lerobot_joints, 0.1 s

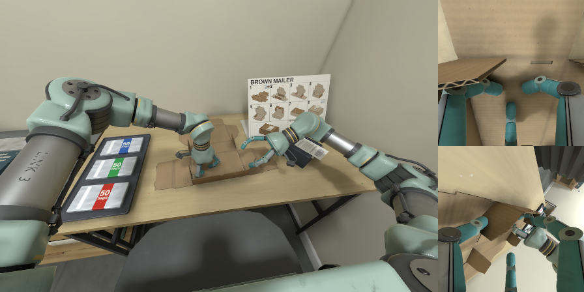R joints 51 57 -52 98 -84 83 89, 458 -189 80, -6 82 -57, -4 57 82, 89, tips 0 -53 147, 46 26 146, -46 26 146. L joints 101 6 -123 91 -98 69 94, 489 1 -1, 2 0 -100, 82 56 2, 34, tips 0 28 129, 20 -12 129, -20 -12 129. Torso joints 296. Base. Camera 104 -13 533, 69 -9 -72, -13 -99 0
{"right_j1.pos": 51.1, "right_j2.pos": 56.8, "right_j3.pos": -52.3, "right_j4.pos": 98.1, "right_j5.pos": -84.2, "right_j6.pos": 83.5, "right_j7.pos": 89.0, "right_grip.pos": 63, "right_thumb_x.pos": 0.0, "right_thumb_y.pos": -52.7, "right_thumb_z.pos": 146.6, "right_index_x.pos": 45.7, "right_index_y.pos": 25.9, "right_index_z.pos": 146.4, "right_middle_x.pos": -45.6, "right_middle_y.pos": 26.0, "right_middle_z.pos": 146.4, "left_j1.pos": 101.0, "left_j2.pos": 6.2, "left_j3.pos": -122.9, "left_j4.pos": 90.7, "left_j5.pos": -97.8, "left_j6.pos": 68.8, "left_j7.pos": 94.0, "left_grip.pos": 24, "left_thumb_x.pos": 0.0, "left_thumb_y.pos": 27.8, "left_thumb_z.pos": 129.5, "left_index_x.pos": 20.3, "left_index_y.pos": -11.9, "left_index_z.pos": 128.7, "left_middle_x.pos": -20.5, "left_middle_y.pos": -12.0, "left_middle_z.pos": 128.9, "t1.pos": 296.1, "forward.pos": 0.0, "left.pos": 0.0, "turn_left.pos": 0.0}

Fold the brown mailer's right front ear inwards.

{"right_j1.pos": 53.4, "right_j2.pos": 52.3, "right_j3.pos": -53.4, "right_j4.pos": 97.7, "right_j5.pos": -86.9, "right_j6.pos": 82.0, "right_j7.pos": 93.8, "right_grip.pos": 62, "right_thumb_x.pos": 0.0, "right_thumb_y.pos": -51.8, "right_thumb_z.pos": 146.6, "right_index_x.pos": 45.8, "right_index_y.pos": 25.9, "right_index_z.pos": 146.4, "right_middle_x.pos": -45.1, "right_middle_y.pos": 26.1, "right_middle_z.pos": 147.1, "left_j1.pos": 100.0, "left_j2.pos": 6.0, "left_j3.pos": -123.2, "left_j4.pos": 90.4, "left_j5.pos": -97.9, "left_j6.pos": 68.3, "left_j7.pos": 93.7, "left_grip.pos": 30, "left_thumb_x.pos": 0.0, "left_thumb_y.pos": 29.9, "left_thumb_z.pos": 132.5, "left_index_x.pos": 25.2, "left_index_y.pos": -14.9, "left_index_z.pos": 132.7, "left_middle_x.pos": -25.1, "left_middle_y.pos": -14.9, "left_middle_z.pos": 132.1, "t1.pos": 295.7, "forward.pos": 0.1, "left.pos": 0.0, "turn_left.pos": 0.0}
